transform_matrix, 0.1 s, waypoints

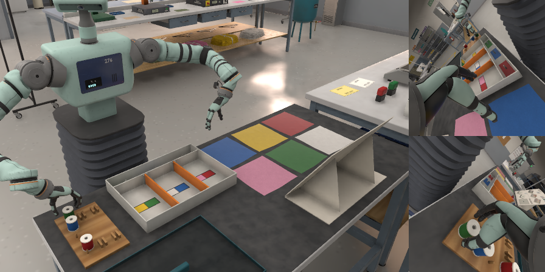R 351 -315 56, 0 0 -100, 1 100 0, 54, tips 13 6 104, 18 73 106, 4 72 105. L 381 336 176, 0 0 -100, -22 98 0, 81, tips 13 10 103, 18 -89 104, 3 -89 105. Base. Camera 1342 -539 856, -66 56 -50, 65 76 0
right matrix: -1.000 0.006 -0.002 0.351 0.006 1.000 0.001 -0.315 0.002 0.001 -1.000 0.056; gripper: 0.054; thumb: 0.013 0.006 0.104; index: 0.018 0.073 0.106; middle: 0.004 0.072 0.105
left matrix: -0.975 -0.220 0.002 0.381 -0.220 0.975 -0.003 0.336 -0.002 -0.003 -1.000 0.176; gripper: 0.081; thumb: 0.013 0.010 0.103; index: 0.018 -0.089 0.104; middle: 0.003 -0.089 0.105
base: 0.000 0.000 0.000

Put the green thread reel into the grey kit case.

right matrix: -1.000 0.007 0.000 0.351 0.007 1.000 -0.003 -0.315 0.000 -0.003 -1.000 0.042; gripper: 0.055; thumb: 0.013 0.005 0.104; middle: 0.004 0.073 0.105
left matrix: -0.975 -0.222 -0.004 0.380 -0.222 0.975 -0.005 0.337 0.005 -0.004 -1.000 0.176
base: 0.000 -0.001 0.000
